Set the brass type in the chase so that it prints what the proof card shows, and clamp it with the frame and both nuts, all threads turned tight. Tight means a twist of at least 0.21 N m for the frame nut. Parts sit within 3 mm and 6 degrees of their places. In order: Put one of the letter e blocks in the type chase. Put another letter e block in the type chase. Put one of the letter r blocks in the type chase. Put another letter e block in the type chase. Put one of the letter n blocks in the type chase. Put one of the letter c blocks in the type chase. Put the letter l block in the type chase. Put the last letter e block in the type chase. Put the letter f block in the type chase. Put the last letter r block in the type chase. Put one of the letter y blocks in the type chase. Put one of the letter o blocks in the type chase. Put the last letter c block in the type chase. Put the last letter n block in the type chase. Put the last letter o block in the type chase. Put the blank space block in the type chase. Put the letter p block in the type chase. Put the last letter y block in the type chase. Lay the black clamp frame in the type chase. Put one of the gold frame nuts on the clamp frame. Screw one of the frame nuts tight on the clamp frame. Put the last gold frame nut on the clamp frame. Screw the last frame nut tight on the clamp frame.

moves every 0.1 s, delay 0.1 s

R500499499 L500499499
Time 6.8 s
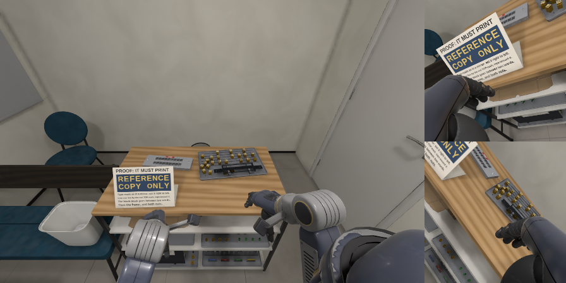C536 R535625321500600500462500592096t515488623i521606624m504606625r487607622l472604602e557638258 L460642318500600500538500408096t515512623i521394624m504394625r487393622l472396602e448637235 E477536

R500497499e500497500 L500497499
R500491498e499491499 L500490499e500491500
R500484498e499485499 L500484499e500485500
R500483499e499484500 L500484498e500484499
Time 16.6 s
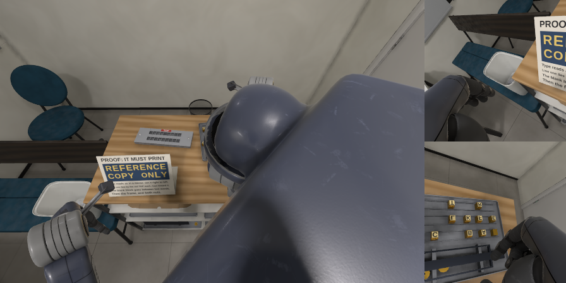C554 R544635374491598485552517584016t515525624i515568625m506544574r490540566l479539560e524629301 L411635277500600500588500453096t515512623i521394624m504394625r487393622l472396602e455630205 E438554

R545499490500511499500e502497508
R538499491500511499500e501497509
R530499492500511500500
R522499494500509500500
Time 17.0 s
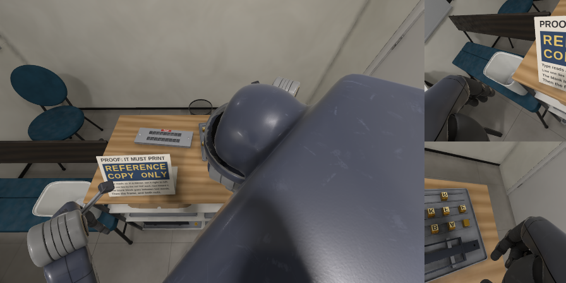C554 R564636369488598487567518572016t515525624i515568625m506544574r490540566l479539560e524628305 L411635277500600500588500453096t515512623i521394624m504394625r487393622l472396602e455630205 E438554

R515499495500507499500
R507499497
hold
hold
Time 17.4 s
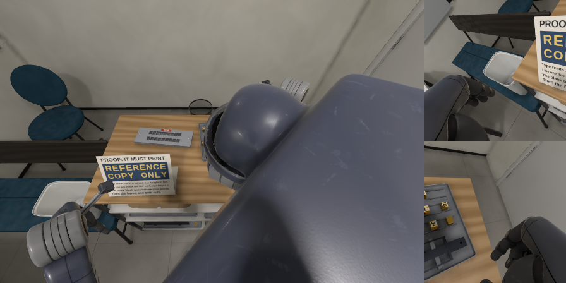C554 R570635368487598488573517566016t515525624i515568625m506544574r490540566l479539560e525628305 L411635277500600500588500453096t515512623i521394624m504394625r487393622l472396602e455630205 E438554

hold
B504501500
B515505500
B528509500
B536511500
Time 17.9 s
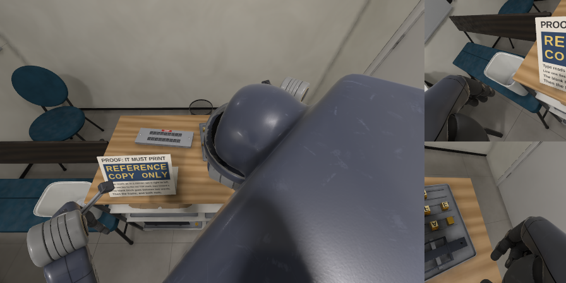C554 R569636368487598488573518567016t515525624i515568625m506544574r490540566l479539560e523628306 L410634277499600500588500453096t515512623i521394624m504394625r487393622l472396602e453630205 E438554

B535510500
B525507500
hold
R511501497
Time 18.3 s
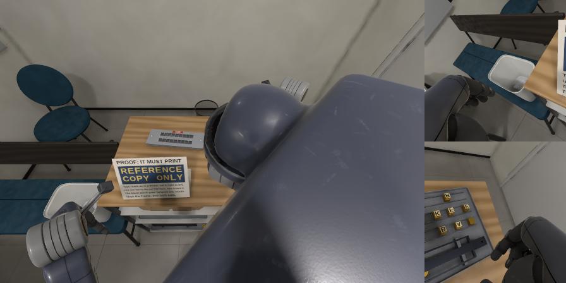C554 R571635368488599488573517567016t515525624i515568625m506544574r490540566l479539560e528628305 L412636276501600500588499453096t515512623i521394624m504394625r487393622l472396602e458630204 E438554

hold
hold
hold
hold
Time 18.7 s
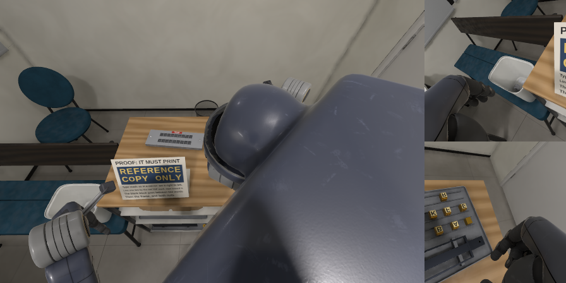C554 R569636368487598488573518566016t515525624i515568625m506544574r490540566l479539560e523628306 L410634277499600500588500453096t515512623i521394624m504394625r487393622l472396602e453630205 E438554

hold
hold
hold
hold
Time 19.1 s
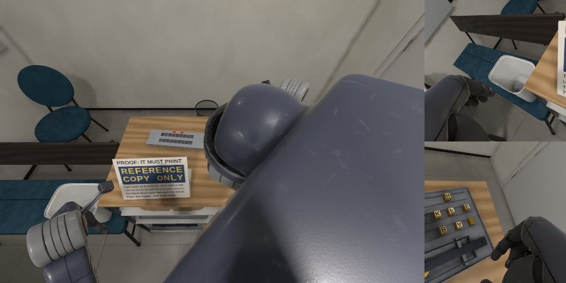C554 R570635368488599488573517567016t515525624i515568625m506544574r490540566l479539560e526628305 L411635277500600500588500453096t515512623i521394624m504394625r487393622l472396602e455630205 E438554

R500500499 L500500499
R498503499e500504500 L498504499e500504501
R499509499e500510500 L499510498e500510500
R500515498e500516501 L500516498e499516500
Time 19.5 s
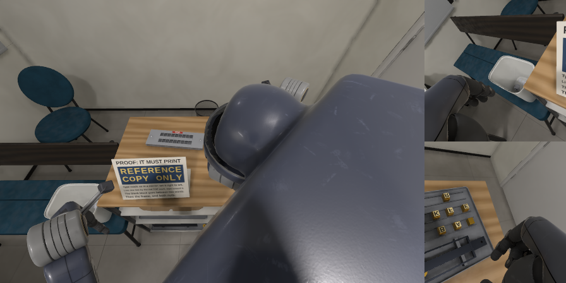C554 R570636368487598488573517567016t515525624i515568625m506544574r490540566l479539560e525628305 L411635277500600500588500453096t515512623i521394624m504394625r487393622l472396602e455630205 E438554

R501520498e500520500 L501520499e500520500
R501525499e499522498 L501524499e501522498
R501524499e499521498 L501524498e501521498
R500520498e499520499 L500521498e501520499
